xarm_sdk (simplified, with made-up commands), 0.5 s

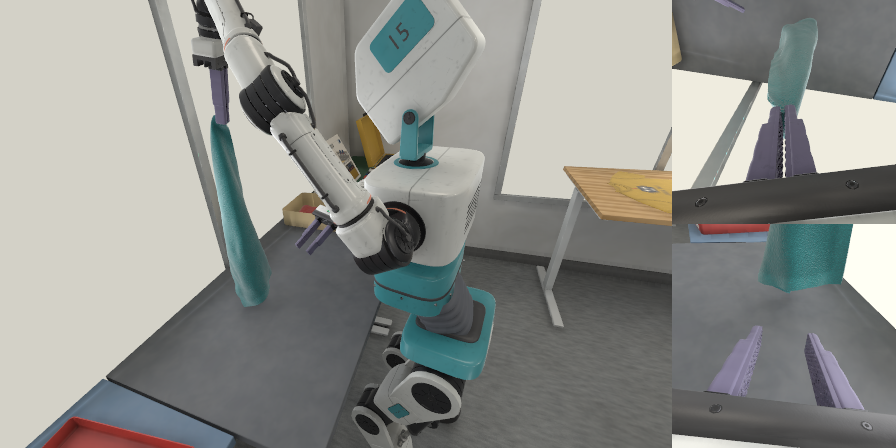R 441 -6 112, 24 86 -46, 96 -26 0, 50. L 488 176 571, 25 -2 -97, -42 90 -13, 4. Base. Camera -137 683 676, 48 -74 -47, -86 -51 -6
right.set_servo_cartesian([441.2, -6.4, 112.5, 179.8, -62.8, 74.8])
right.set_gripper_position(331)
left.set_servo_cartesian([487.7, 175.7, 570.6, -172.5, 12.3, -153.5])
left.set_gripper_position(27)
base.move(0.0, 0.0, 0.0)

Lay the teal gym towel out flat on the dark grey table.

right.set_servo_cartesian([449.2, -9.1, 109.9, 179.9, -62.8, 77.0])
left.set_servo_cartesian([488.0, 174.7, 550.6, -179.3, 12.3, -178.7])
left.set_gripper_position(0)
base.move(-0.2, 0.0, 0.0)
